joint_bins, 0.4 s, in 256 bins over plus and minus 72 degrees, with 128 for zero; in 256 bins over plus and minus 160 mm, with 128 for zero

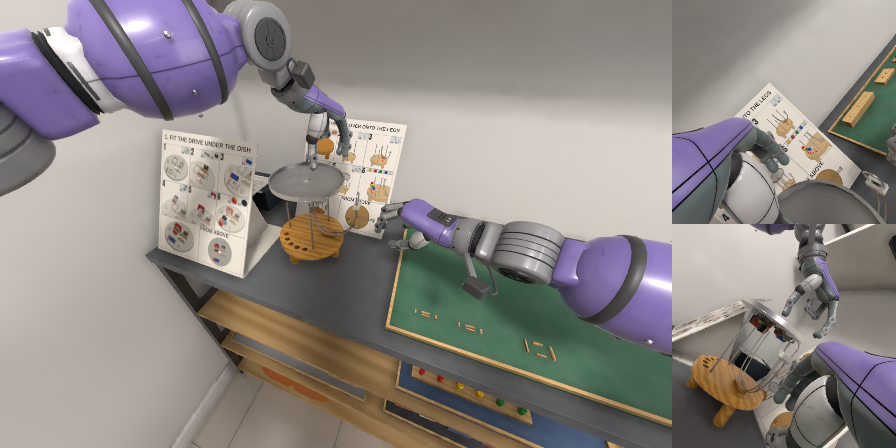R joints 87 67 -71 121 38 -14 37, 536 -108 113, 44 43 -79, 57 55 62, 26, tips 15 26 124, 24 67 125, 6 68 125, -10 40 66. L joints 136 25 -92 74 97 -60 9, 636 15 242, 4 -3 -100, -74 67 -5, 69, tips 15 -5 125, 24 -88 125, 6 -89 125, -10 -40 66. Torso joints 386. Base. Head 0 39. Camera 186 1 426, 78 0 -63, 0 -100 0

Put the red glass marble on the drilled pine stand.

128 128 128 128 128 128 128 68 128 128 128 128 128 128 128 128 128 128 128 128 128 128 128 128 128 128 128 183 128 128 128 128 128 128 128 128 128 128 128 128 128 126 100 123 128 128
